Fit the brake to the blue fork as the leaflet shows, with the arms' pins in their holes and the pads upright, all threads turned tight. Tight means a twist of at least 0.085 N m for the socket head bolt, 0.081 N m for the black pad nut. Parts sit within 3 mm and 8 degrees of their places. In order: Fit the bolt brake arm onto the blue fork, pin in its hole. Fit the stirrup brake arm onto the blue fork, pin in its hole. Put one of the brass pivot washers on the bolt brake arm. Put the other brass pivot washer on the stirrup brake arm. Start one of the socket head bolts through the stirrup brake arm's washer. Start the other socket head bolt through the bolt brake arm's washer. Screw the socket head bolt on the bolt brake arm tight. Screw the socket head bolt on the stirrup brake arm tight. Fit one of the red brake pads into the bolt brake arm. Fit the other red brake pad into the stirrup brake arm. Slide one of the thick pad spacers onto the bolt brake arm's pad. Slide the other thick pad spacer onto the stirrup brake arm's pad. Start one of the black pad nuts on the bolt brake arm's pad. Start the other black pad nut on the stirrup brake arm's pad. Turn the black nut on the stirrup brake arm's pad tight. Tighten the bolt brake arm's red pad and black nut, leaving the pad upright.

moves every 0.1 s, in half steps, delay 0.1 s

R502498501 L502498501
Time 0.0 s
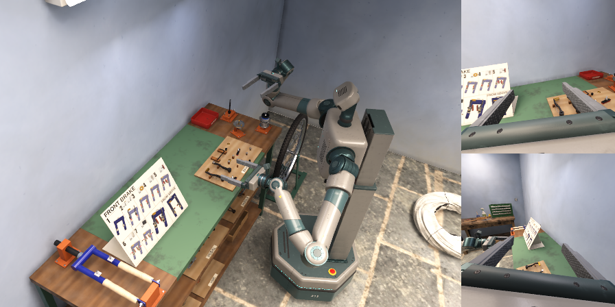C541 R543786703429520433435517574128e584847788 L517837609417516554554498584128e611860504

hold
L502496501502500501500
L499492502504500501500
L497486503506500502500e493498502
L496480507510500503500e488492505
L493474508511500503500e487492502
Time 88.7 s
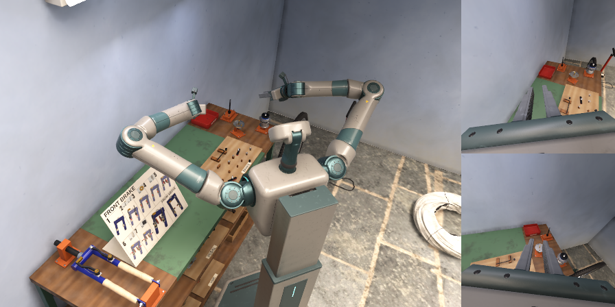C541 R557790705447556564577500564023e678747651 L468795666494560579600501508023e421748544

L586614513458524508500e549478609
L592622513453526509500e557482622
L595626512452526508500e563496632
L597628510452526508500e569510638
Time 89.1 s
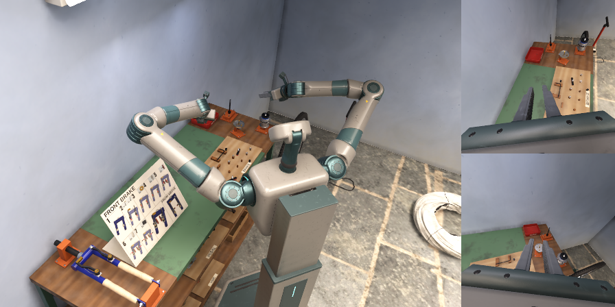C541 R557791705447556563577500564023e678747651 L482814669500578562600506493023e428744560

L595628510452526508500e574524641
L595628510452526508500e581538641
L593624509452528508500e587552641
L593624509452528508500e594568637
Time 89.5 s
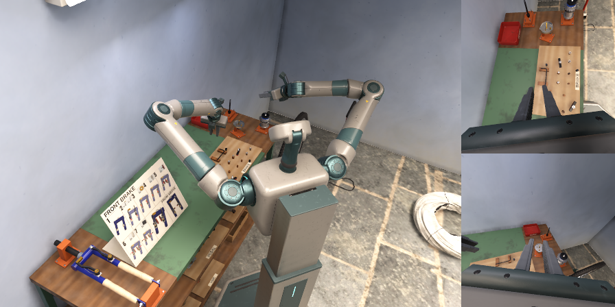C541 R557791705447556563577500564023e678746651 L499837671503593537597507476023e440746584

L589622508452526508500e599580630
L586622507456524508500e602592620
L569616506465520506500e588592597
L549608502476514503500e568586573
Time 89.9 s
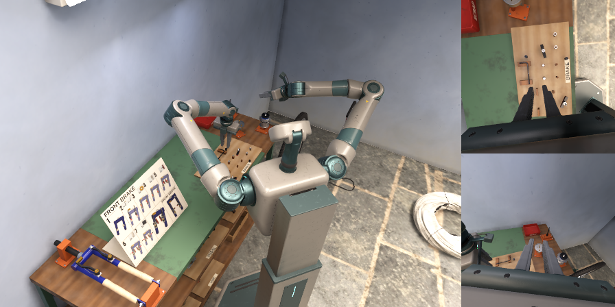C541 R558791705447556563577500564023e678747651 L514858673501600508591502459023e457759606

L525594499487508502500
L509578497
L501548496
L497522497
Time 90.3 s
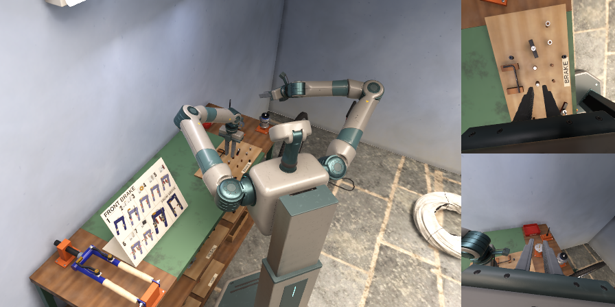C541 R558791705447556563577500564023e678746651 L519875674500600499589499455023e466771616

hold
hold
hold
L500516500
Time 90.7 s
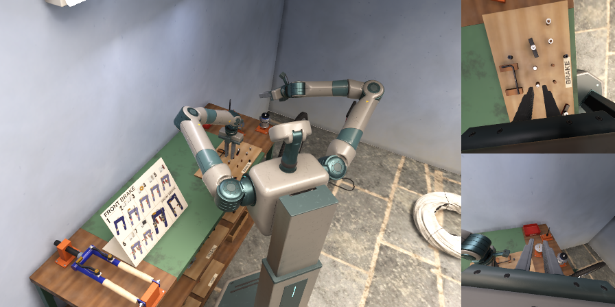C541 R558791705446556563577500564023e678746651 L519876674500600500589500455023e466773617

L500534500
L500548500
L500546500
L500530500
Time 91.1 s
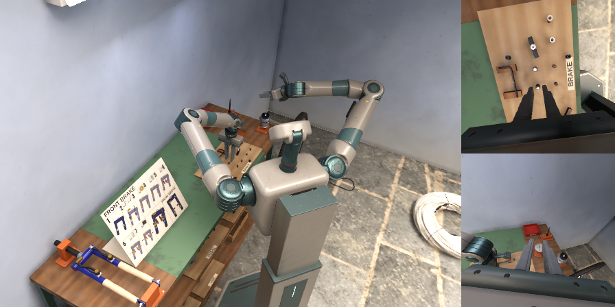C541 R558791705446556563577500564023e678747651 L519882674500600500589500455023e467776618

L501516498
hold
hold
hold
L499498498502500501477
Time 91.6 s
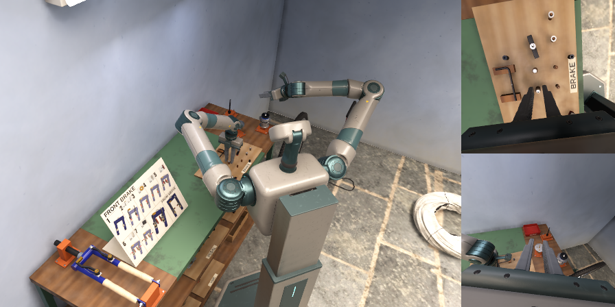C541 R558791705446556563577500564023e678746651 L519885674500600500589500455023e467779618

hold
hold
hold
R493508494496502499500 L499486496
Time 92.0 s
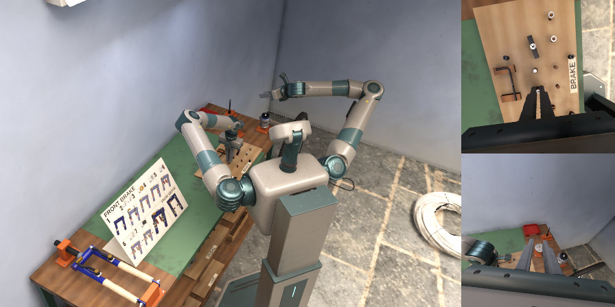C541 R558791705446556563577500564023e678747651 L519885674500600500589500455009e467779618

R486528490491504495500 L499464496
R474556484482508490500 L495438496502498499500
R461582478473514486500e414480535 L485418495507496498500
R450606472464518481500e387478541 L464406493518490495500
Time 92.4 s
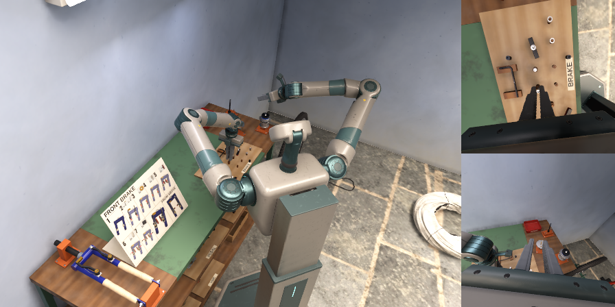C541 R555797704450562561578502562023e674746653 L519879674500600501589501455009e466776617

R443620468459520477500e367484546 L439398488531482493500
R440630463455522476500e362500548 L415392485542476492500
R439630461455522476500e358514547 L405390482549472490500
R441630459454522478500e357530545 L403388481551472490500
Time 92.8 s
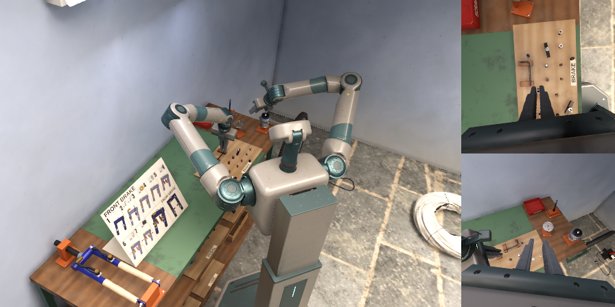C541 R546818699466581548586506551023e654743660 L508862673502598521594505466009e454763606

R443630462454522478500e360544541 L403388481551472490500
R443630462454522478500 L401386481551472490500
R441628461455522476500 L401386483553472491500e411488365
R443626460457520477500 L399386482553472491500e417506366
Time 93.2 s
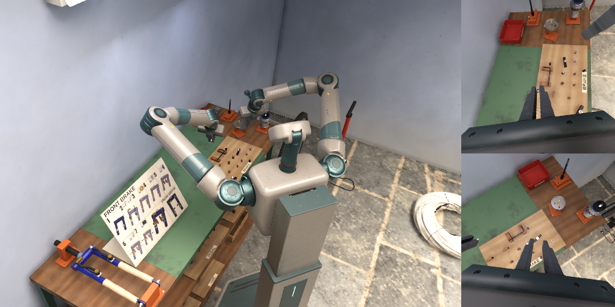C541 R535841693484595527593505537023e630749667 L491842670502587550598507484009e436752583

R444624462458520479500 L399386480553472491500e423520368
R453618467465516483500 L406392480548474492500e432534379
R466610475474512488500 L418402481544476492500e446538396
R482596484485508493500 L435422487535480494500e463534422
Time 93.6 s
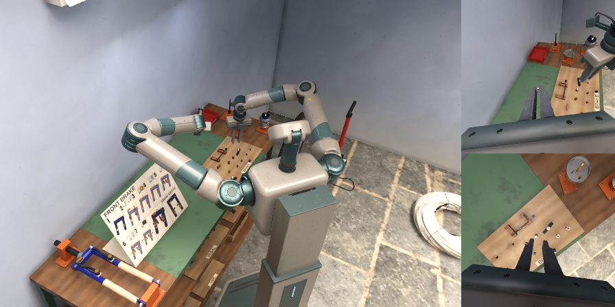C541 R526862687498600504597501526023e609763672 L473823667497568574600503502009e422754559

R494582492 L455442491526486497500
R501558498 L475462494515492498500
R504532499
hold
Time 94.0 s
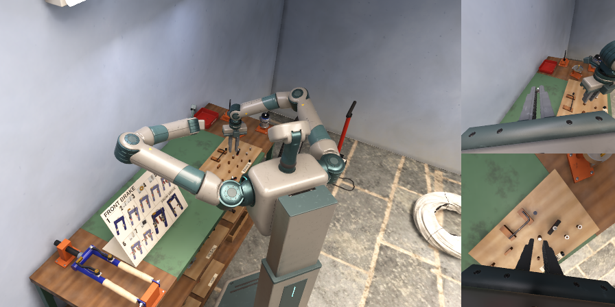C541 R524876686500600500597500523023e602775673 L465814666492556582599500510009e417759547

hold
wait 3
R504498501 L504498499
R506498502 L508498500
hold
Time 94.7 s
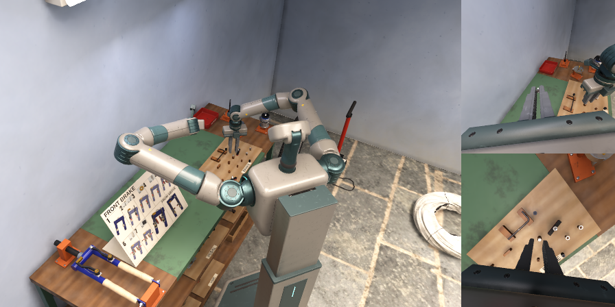C541 R524877686500600500597500523023e602775673 L465814666492556582599500510009e416759547

R506498500
hold
hold
hold
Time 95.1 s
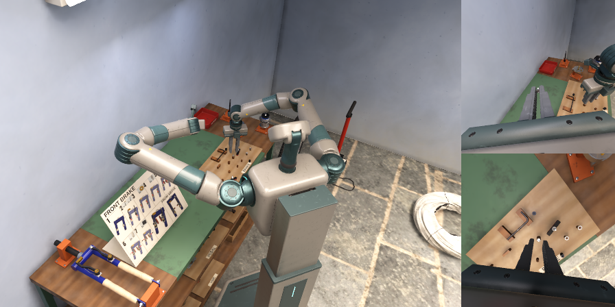C541 R525877686500600500597500523023e603775673 L466814666492556582599500510009e417759547

R502516499
R504534499
R504548499
R504544499
R504530499500500500500
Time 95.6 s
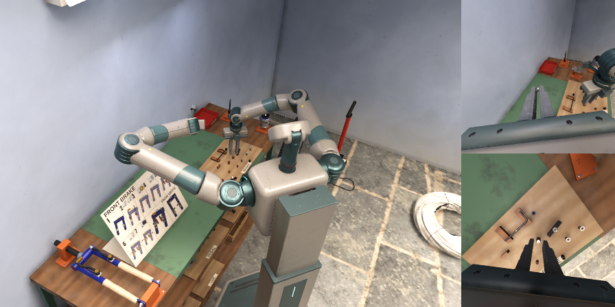C541 R525881686500600500597500523023e602778674 L466814666492556582599500510009e417759547

hold
hold
hold
R502498499500500500477
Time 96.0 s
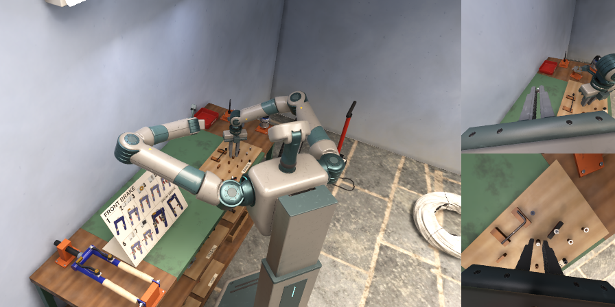C541 R525885686500600500597500523023e601781674 L466814666492556582599500510009e417759547

hold
hold
hold
R502494499
R502474499
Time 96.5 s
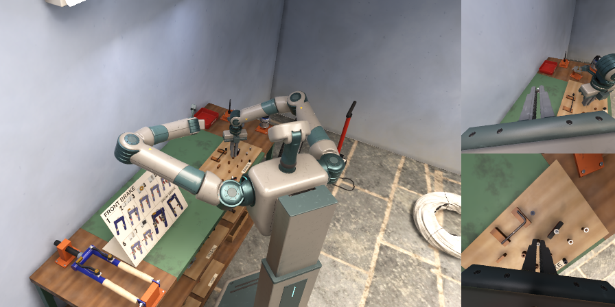C541 R525885686500600500597500523008e601781674 L466814666492556582599500510009e417759547

R504450499
R510424503505498504500
R520408510513494506500
R540392520527486514500
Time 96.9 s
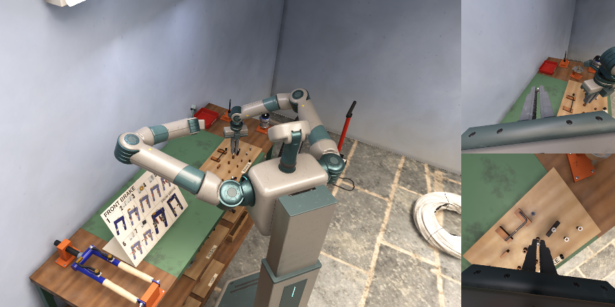C541 R526877687499600502597501524008e603777674 L465814666492556582599499510009e417759547

R557380534540480520500e604398488
R569374540551476526500
R573370541553474526500
R574370539555472527500
